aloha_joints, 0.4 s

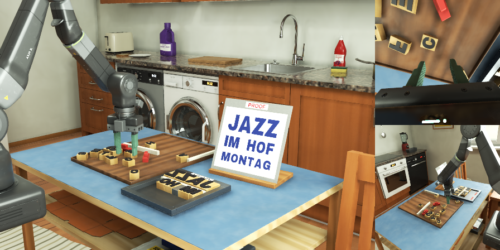R joints -2 41 98 0 40 -21, 504 -51 70, 0 0 -100, 40 -92 0, 49. Torso joints 462. Base. Camera -381 -1232 530, 68 69 -25, 71 -71 -1
[-0.034, 0.716, 1.718, -0.007, 0.706, -0.368, 0.45, 0.462, 0.000, 0.000, 0.000]

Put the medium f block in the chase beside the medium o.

[-0.204, 0.743, 1.704, 0.001, 0.688, 0.260, 0.45, 0.462, 0.000, 0.000, 0.000]
